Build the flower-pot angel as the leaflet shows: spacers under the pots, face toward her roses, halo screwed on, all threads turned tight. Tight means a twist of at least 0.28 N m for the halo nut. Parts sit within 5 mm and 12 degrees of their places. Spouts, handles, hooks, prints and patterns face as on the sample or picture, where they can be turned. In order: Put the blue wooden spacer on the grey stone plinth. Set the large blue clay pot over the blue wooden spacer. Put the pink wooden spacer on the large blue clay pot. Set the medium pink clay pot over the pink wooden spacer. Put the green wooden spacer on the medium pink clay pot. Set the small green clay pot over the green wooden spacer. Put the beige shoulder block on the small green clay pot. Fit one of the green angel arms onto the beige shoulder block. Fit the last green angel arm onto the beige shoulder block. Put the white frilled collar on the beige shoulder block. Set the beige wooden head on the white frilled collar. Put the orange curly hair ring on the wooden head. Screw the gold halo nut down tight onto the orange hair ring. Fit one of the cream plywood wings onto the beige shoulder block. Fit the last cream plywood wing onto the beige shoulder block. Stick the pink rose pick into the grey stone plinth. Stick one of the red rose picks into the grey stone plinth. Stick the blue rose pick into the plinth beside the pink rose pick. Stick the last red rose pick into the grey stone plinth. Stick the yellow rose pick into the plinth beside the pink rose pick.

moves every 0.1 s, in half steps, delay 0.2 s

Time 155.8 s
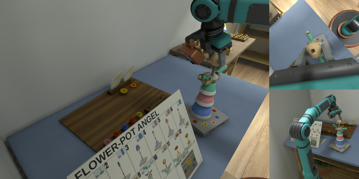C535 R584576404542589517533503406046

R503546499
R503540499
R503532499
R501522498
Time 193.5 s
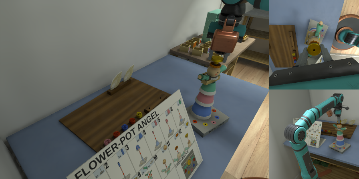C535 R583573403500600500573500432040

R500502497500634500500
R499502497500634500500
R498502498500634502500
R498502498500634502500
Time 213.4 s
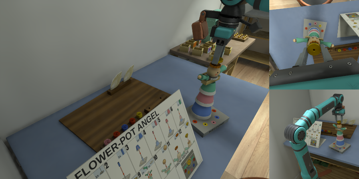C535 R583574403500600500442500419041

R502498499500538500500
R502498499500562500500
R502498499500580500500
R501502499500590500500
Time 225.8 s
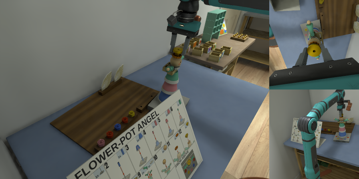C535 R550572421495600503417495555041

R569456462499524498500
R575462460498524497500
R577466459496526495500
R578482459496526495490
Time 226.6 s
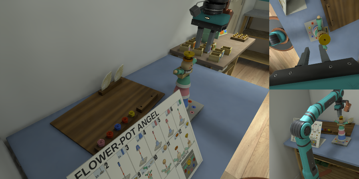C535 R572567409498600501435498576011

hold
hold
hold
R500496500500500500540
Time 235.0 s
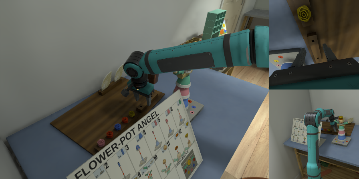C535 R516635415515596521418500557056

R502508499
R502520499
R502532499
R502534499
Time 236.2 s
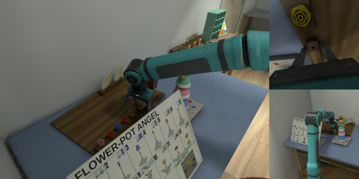C535 R516643416515597521418500557041

hold
hold
hold
hold
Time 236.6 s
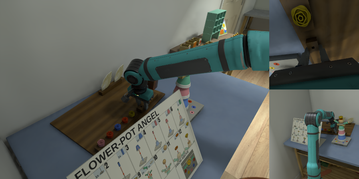C535 R516643415515596522418500557030

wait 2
R507498495500502500500
R510498490500504500500
R514498485500506500500
R514498482500506500500
R514498482500508500500
R514498482
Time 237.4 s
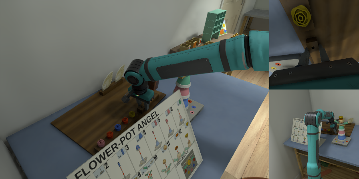C535 R517643414515596521419500559030

R515498484500508500500
R513498485
R510498490500506500500
hold
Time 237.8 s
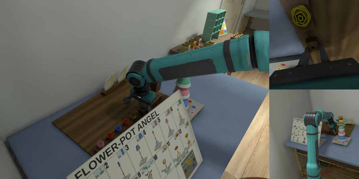C535 R519643411516596521422500563030

hold
hold
R503498500500500500514
hold
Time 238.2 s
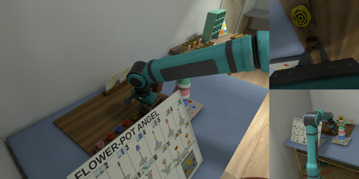C535 R520643410517596520423500564030

hold
hold
R503486500
R503466500
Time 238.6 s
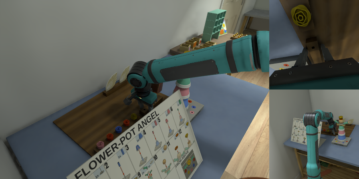C535 R520643410517596520423500563044

R500442500498500501500
R497422503497500503500
R477420519494500505500
R449430545491500508500
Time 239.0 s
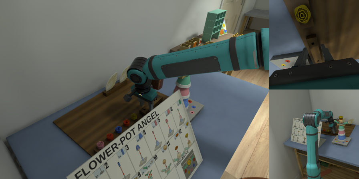C535 R520635410516597520423500563044

R419446569489500509500
R405458583489500509500
R401462587489500509475
R401462587490500510500
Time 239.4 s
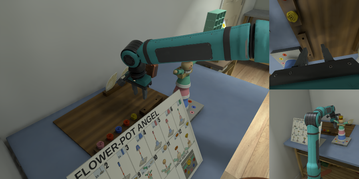C535 R506624422511598513423500563043

R398464587489500512500
R399468588489500512500
R402472586488500510500
R408478581489498509500
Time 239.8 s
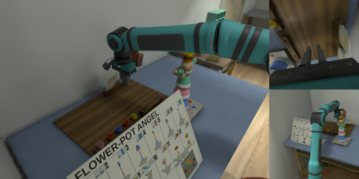C535 R490619435506600507423500564019

R424482568492498509500
R441490551494500508500
R463494530
hold
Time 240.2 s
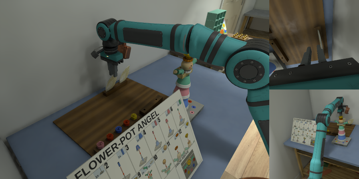C535 R475616448501600501422500563019

hold
R501498502
hold
R501498502
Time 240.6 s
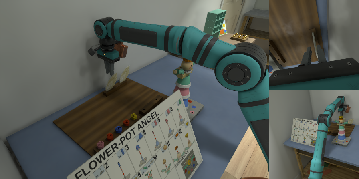C535 R473616450500600501423500563019

R502504499
R500516497
R500534497
R500548497
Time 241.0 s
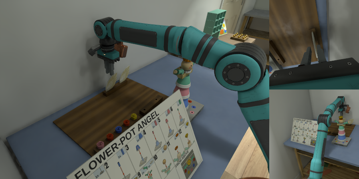C535 R473617450500600501423500563019

R500554497498500501500
R502552499
R500544500
R503534500
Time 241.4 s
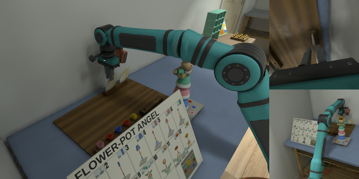C535 R472626449500600500423500563019

R502520499
hold
hold
R503498500
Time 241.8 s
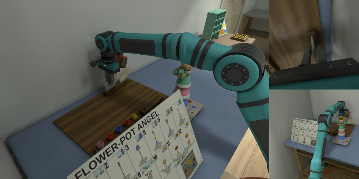C535 R472631449500600500423500563019

R503498500500500500481
hold
hold
hold
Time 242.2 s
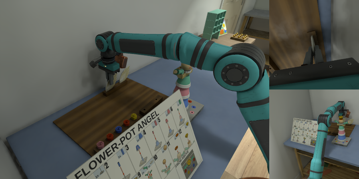C535 R472632449500600500423500563004

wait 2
R502480499
R503462500
R504444499
R512438498
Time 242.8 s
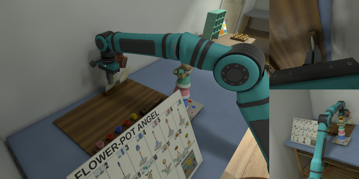C535 R472629449500600500423500563004

R527430496
R546422493500502500500
R572416487
R591416482500504500500
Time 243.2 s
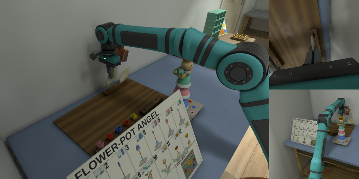C535 R477616448500600500423500564004

R606424477502504499500
R612428474
R616434472502502499500
R617436473500504500500
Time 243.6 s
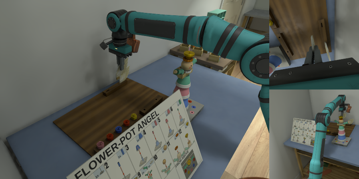C535 R495603445500600501424500565004

R620438473
R617440472
R618440473500502497500
R618440473501504499500
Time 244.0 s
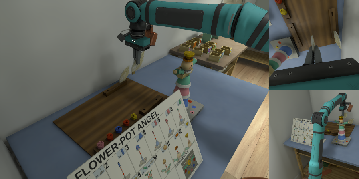C535 R513594441500600501425499567004

R619442471
R622444471501504499500
R622450470
R621456469500504497500
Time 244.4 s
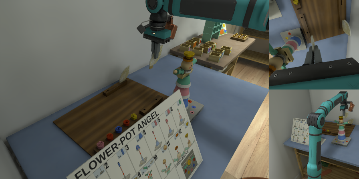C535 R534584436500600501427499568004

R614468470
R604478473500504500500
R581492478
R560498484
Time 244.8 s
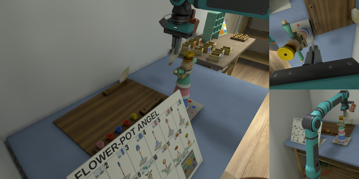C535 R554578431501600501428500569004

R533502490
hold
R503498497
hold
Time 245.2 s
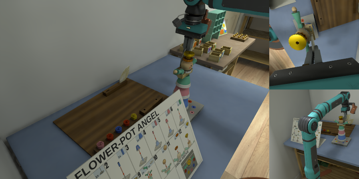C535 R561579429500600501429500570004

hold
hold
R501498499
hold
hold
R500498497
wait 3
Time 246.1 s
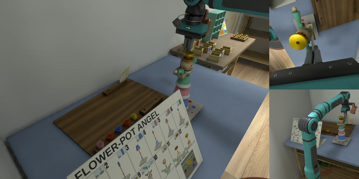C535 R561579429501600501429500570004

R501504499501500499500
R501512499501498499500
R500518500
R500516500
R501510499
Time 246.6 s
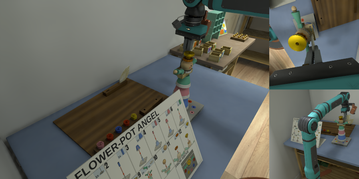C535 R561581429501600502428500569004

hold
hold
R501500499
hold
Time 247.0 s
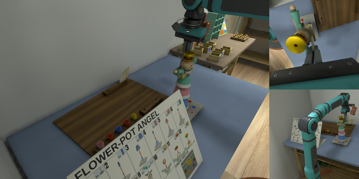C535 R561582429501600502428500569004

hold
R501508499
R501514499
R501522499
R501526499
R501528499
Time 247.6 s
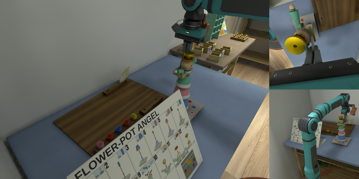C535 R561584429501600501428500569004

R501532499
R501534499
hold
hold
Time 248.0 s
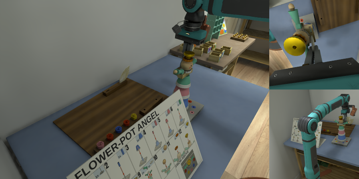C535 R561584429500600502428498569004

R500524500
R500514500
R501506499
R501498499
hold
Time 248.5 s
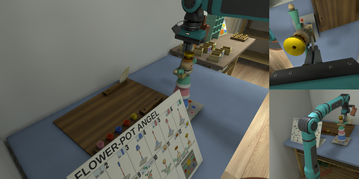C535 R561584429501600501428500569004

R501496499
hold
hold
hold
R501498499
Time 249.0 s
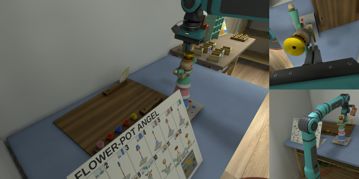C535 R561584429501600501428500569004

R501498499500500500510
R501498499500500500509
hold
hold
R501496499
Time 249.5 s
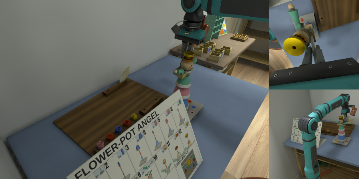C535 R561584429501600501428500569013

R501480499
R501460499
R501438499
R501424499
R499416499
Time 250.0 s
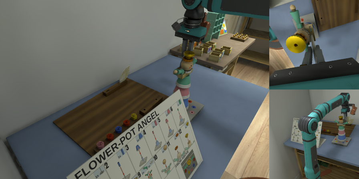C535 R561577429501600502428500569013

R493418504501498499506
R471436516503498497500
R446462533506498494500
R421502545506498494500
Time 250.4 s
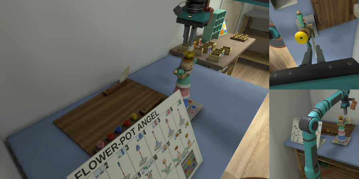C535 R558564431502600503427500569019

R409536550507496493500
R407560549506496495500
R408566550506496495500
R407570550507498496500
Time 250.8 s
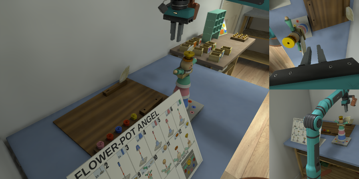C535 R545569438506600506426500567019

R408570551507498496500
R410572549507498496500
R409572549506498495500
R409572548506498495500
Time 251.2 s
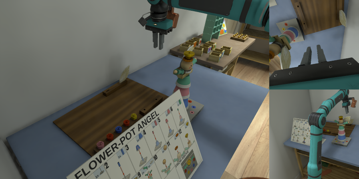C535 R528581447509599510425500566019

R409572548506496495500
R410572550507496496500
R413572552507496496500
R414574553507498496500
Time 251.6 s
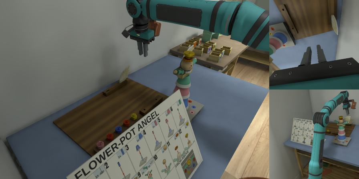C535 R512595456512598514424501565019

R418574551506498495500
R427572550506498495500
R439564546506498498500
R457550539506498498500
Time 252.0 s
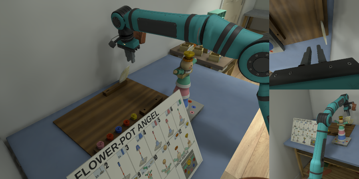C535 R497608466515597517423501564019

R472534529504498499500
R486520514
hold
hold
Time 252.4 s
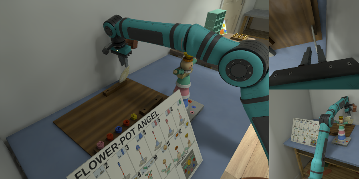C535 R491616471516597520422500563019

hold
R502510499
R500526497
R499544498
R499552498
